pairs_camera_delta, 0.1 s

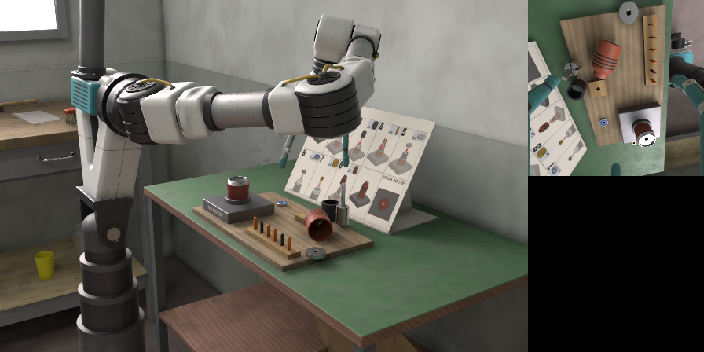R 100 -53 1510, -17 88 44, -98 -21 4, 175, tips 0 -96 200, 83 48 200, -83 48 200. Camera 1424, 0 -96 -30

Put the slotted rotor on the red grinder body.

position x=+11 y=-10 z=+13 rotation rx=-3.5 ry=-3.5 rz=-6.2
